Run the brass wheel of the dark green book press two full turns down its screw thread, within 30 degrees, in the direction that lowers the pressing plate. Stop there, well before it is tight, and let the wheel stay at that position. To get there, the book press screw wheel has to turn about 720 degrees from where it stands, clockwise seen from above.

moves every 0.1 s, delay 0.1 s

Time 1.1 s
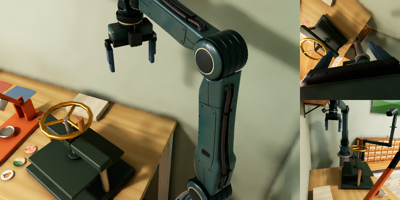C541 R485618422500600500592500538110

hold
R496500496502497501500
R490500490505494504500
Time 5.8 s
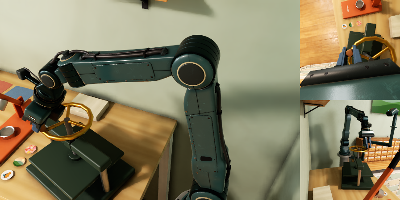C541 R419643389457589517536500593017

R493502551500508501500
R507502553500509501500
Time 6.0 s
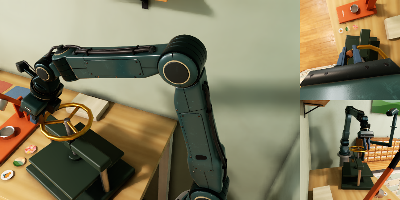C541 R417643398458589519541500591017

R522502550500510501500
R536502541500510501500
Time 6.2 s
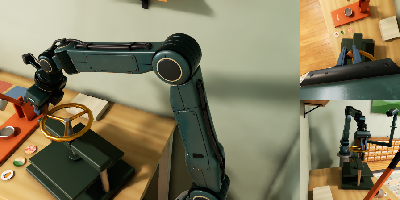C541 R420643407459589522547500588018

R544502528500508501500
R549502513500507500500
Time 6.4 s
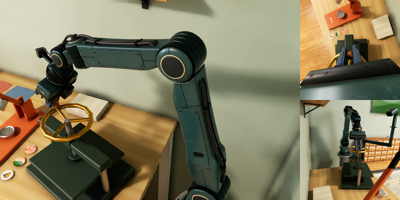C541 R428643413460588525553500585018

R549502501500506500500
R546502489
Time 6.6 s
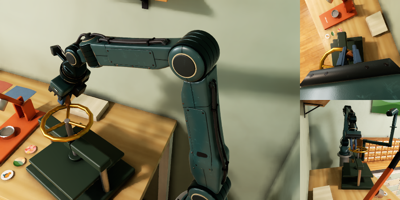C541 R437644414461588527556500583018

R541502481500502500500
R535502474499499499500
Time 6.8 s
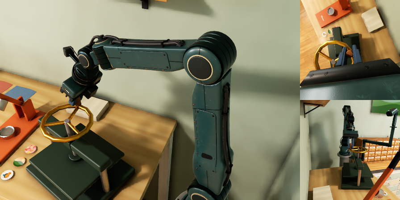C541 R444644411461588528558500581018

R530502469499497499500
R523502465499494499500
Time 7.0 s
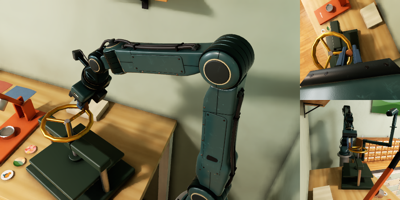C541 R450644406461588528558500582018

R517501462499492499500
R509501459499490499500
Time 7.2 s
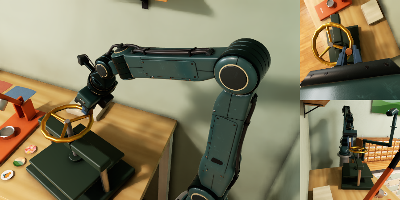C541 R454644400460588526554500584017

R502501458500489499500
R493501457500487500500
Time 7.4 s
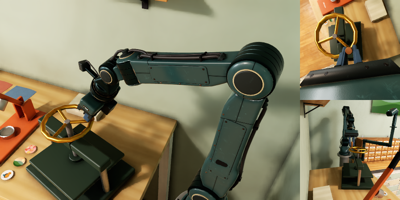C541 R455645393459588524550500587018

R485501461500487500500
R475501465499487500500
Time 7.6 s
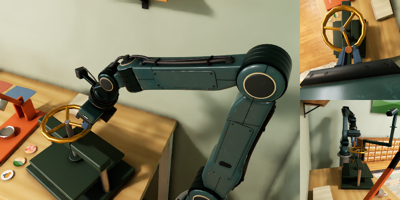C541 R453645386458588521545500590018

R467501472499488500500
R460501480500489500500
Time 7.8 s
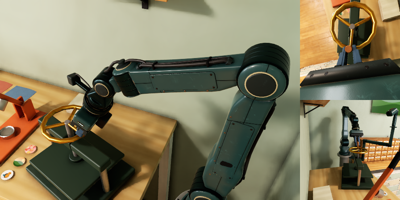C541 R448645380457589518539500592017

R457501489500490501500
R456501498500493501500
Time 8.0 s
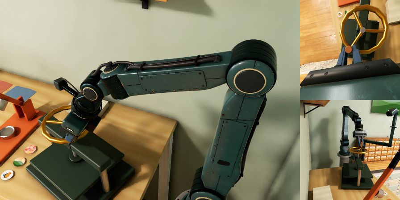C541 R441645378456589515533500594018

R456501505
R458501513
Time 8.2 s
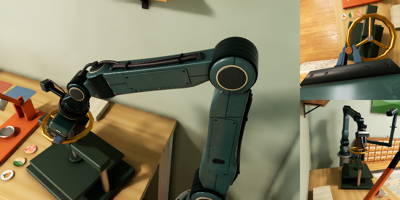C541 R433646378456589514531500595018

R459501520500500501500
R463501529500503501500
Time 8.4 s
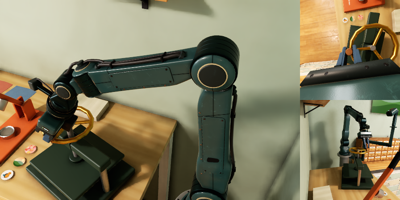C541 R426646381456589514531500595017

R468501537500505501500
R476501545500506501500
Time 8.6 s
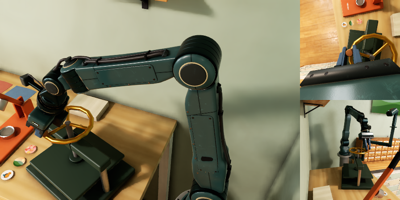C541 R420646387457589515534500594017

R486501550501509501500
R500501553500510501500
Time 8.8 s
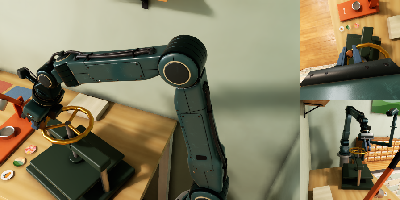C541 R417646395458589518539500592018

R514502552500510501500
R529502545500510501500
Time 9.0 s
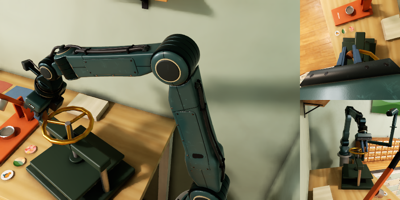C541 R419647405459589521546500589018

R541502535500509501500
R547502520500508501500
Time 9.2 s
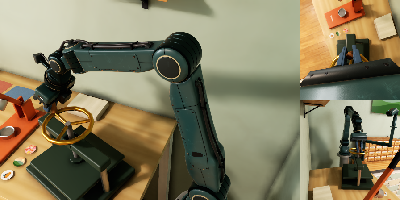C541 R426647412460588524552500586017

R550502507500506500500
R548502494500505500500
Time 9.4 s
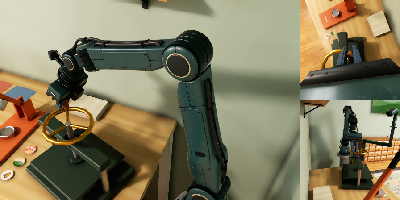C541 R434647414461588526556500583018

R545502485
R538501477
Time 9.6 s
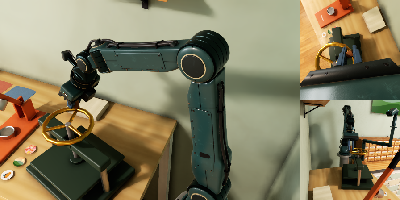C541 R443647412461588528558500581018

R532501472499498499500
R526501466499495499500
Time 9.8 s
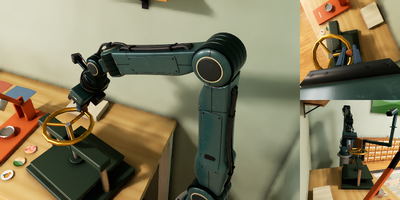C541 R450648407461588527558500582018

R520501463499493499500
R513501459499491499500
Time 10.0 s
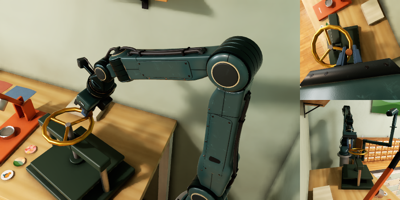C541 R453648402461588527556500583018

R506501459499489499500
R499501460500489500500
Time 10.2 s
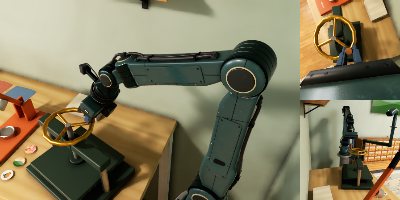C541 R455648395460588524552500586018

R493501464500489500500
R490500472500491500500
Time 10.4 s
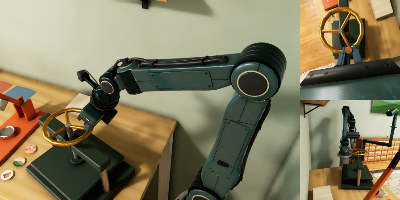C541 R454648389458588523547500588018

R488500479499491500500
R491500488
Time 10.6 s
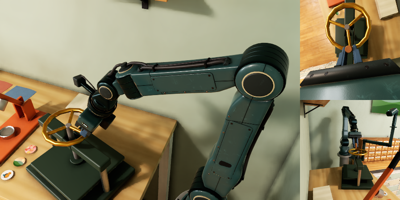C541 R452649384457588520543500590017

hold
hold
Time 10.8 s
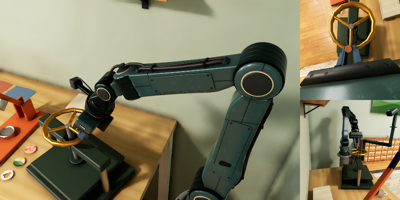C541 R452649383458588519542500591018

hold
R499499499500498500540
R499499500500498500540
R500496500500499500540
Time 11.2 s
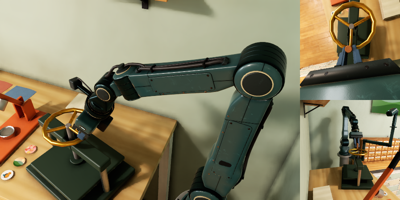C541 R452649383458588519541500591017

R500490500500499500540
R500478500500499500540
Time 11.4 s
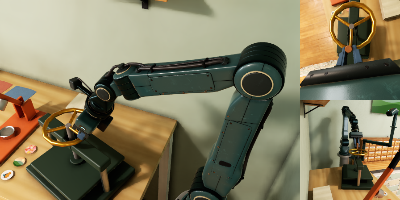C541 R452648383457588519541500591039

R499466500500499500540
R500455500500500500540
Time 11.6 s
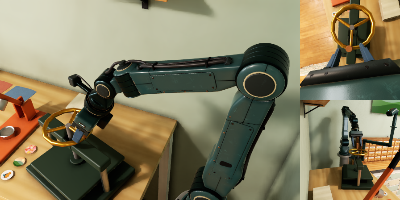C541 R451643383457588519540500592057

R500449500500500500540
R500454500500500500540
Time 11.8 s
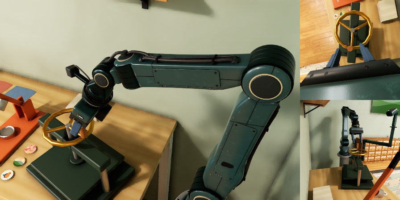C541 R452634383457588519540500592079

R500465500500500500521
R500480500
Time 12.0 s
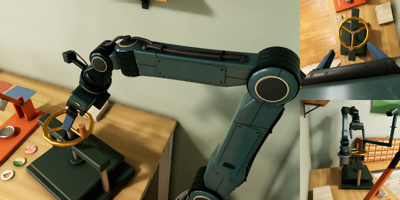C541 R452626383457588519540500592110

R500492500
hold
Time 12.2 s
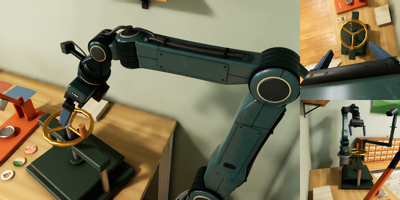C541 R452622383457588519540500592110

hold
hold
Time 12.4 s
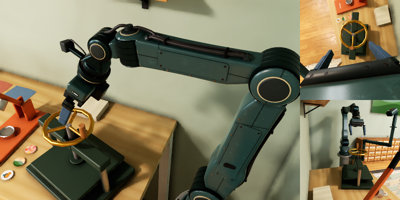C541 R452622383457588519540500592110

hold
hold
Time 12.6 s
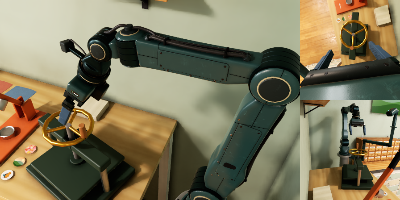C541 R452622383457588519540500592110

hold
hold
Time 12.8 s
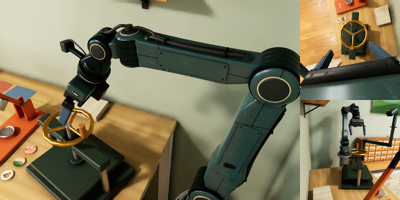C541 R452622383457588519540500592110

hold
hold
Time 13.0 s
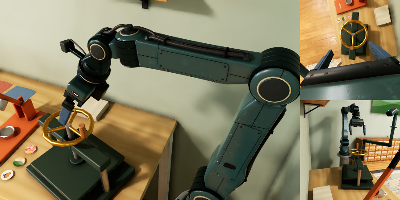C541 R452622383457588519540500592110

done
